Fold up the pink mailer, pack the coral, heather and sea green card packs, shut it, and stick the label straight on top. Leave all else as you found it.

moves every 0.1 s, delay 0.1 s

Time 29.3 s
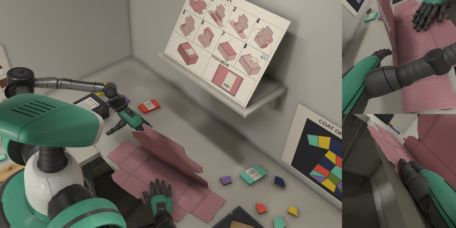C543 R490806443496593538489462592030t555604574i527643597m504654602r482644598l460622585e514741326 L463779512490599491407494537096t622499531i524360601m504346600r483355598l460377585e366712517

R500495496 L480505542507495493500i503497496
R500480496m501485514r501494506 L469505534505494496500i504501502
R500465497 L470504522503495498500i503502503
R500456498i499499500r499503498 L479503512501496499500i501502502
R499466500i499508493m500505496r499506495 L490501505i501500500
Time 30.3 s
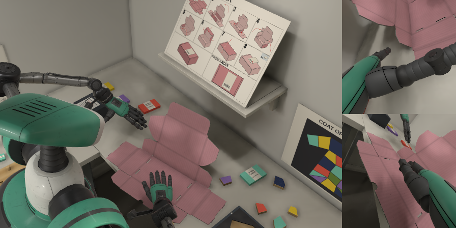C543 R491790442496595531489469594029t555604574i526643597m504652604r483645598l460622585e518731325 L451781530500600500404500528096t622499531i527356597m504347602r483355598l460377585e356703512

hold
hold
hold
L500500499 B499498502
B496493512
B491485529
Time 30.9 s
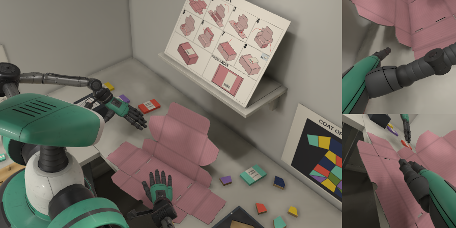C543 R490790442496595530489469594030t555604574i527643597m504653602r483645598l460622585e518731325 L451782530500600500404500528096t622499531i527356597m504347602r483355598l460377585e356703511

B487476546
B483468559
B481462568
B480460573
B481461572
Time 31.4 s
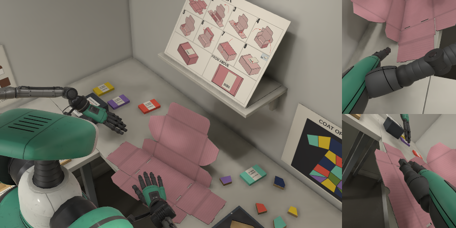C543 R482790438490595529469469590030t555604574i527643597m505653602r483645598l460622585e534731330 L424781515500600500400500507096t622499531i527356597m504347602r483355598l460377585e335703477

B482465566
B484470556
B488478542
B493487525
hold
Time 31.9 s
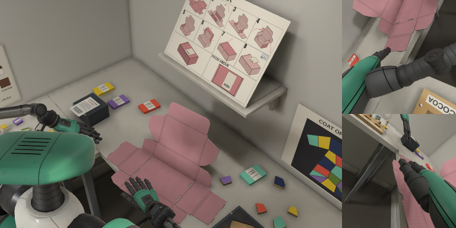C543 R476790433485595527454469583030t555604574i527643597m505653602r483645598l460622585e544731336 L406781500500600500401500490096t622499531i527356597m504347602r483355598l460377585e325703449

hold
hold
hold
hold
hold
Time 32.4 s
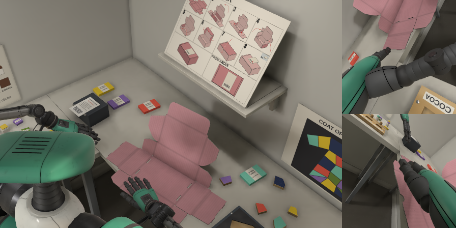C543 R475790434485595527454469583030t555604574i527643597m505653602r483645598l460622585e545731337 L405781500500600500401500489096t622499531i527356597m504347602r483355598l460377585e324703447

hold
hold
hold
Rt509494503i500496504m500498502r500499501
Rt523470519i499486514m501488511r501479516l501494506
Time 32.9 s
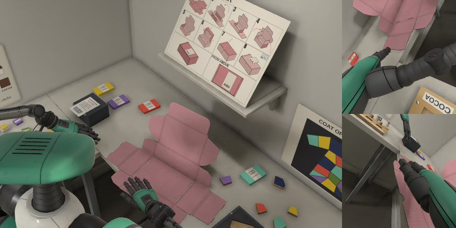C543 R475790434485595527454469583030t555603574i526643597m505653602r483645598l460622585e545731337 L405781500500600500401500489096t622499531i527356596m504347602r483355598l460377585e324703447

Rt516441537i498477520m501474519r503435521l505462519
Rt483417545i498470521m502461519r506405489l515427503
Rt445415532m501469512r506423456l517428471
Rt448446514i499486507m501480504r504464454l506458461
Rt469469499m500492501l506490471
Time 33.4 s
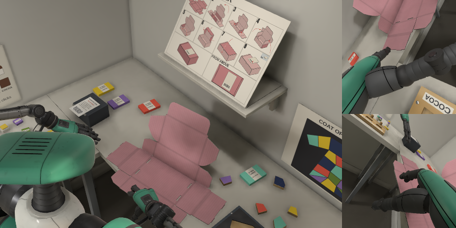C543 R475790434485595527454469583089t539507626i524610623m506612625r489542583l473541579e545731337 L405781500500600500401500489096t622499531i527356596m504347602r483355598l460377585e324703447

Rt488487497r501499493l504500492
Rt492494498r500500494l501500495 L500498500
L500491500
L500483500
L500484500
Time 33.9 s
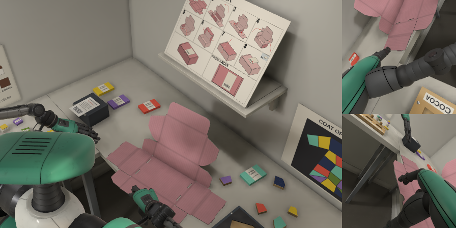C543 R475790434485595527454469583096t515488623i524605625m506606625r490540566l478539560e545731337 L405779500500600500401500489096t622499531i527356596m504347602r483355598l460377585e324703446

hold
hold
hold
Lt500502503i499500500
Lt492510529i496508509m500517514r500506506l500501501
Lt472517556i492521519m499564523r501539522l502518514
